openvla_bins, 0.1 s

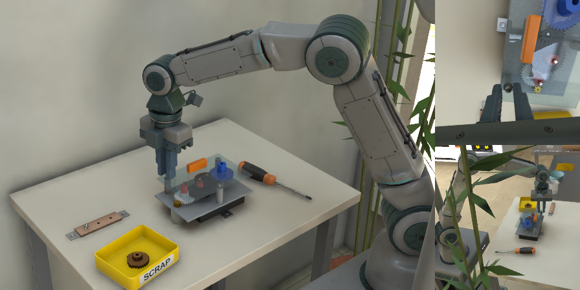R -111 57 1261, -3 88 48, 78 32 -53, 15. Camera 1617, 2 -87 -49

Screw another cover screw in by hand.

129 128 128 128 92 107 35
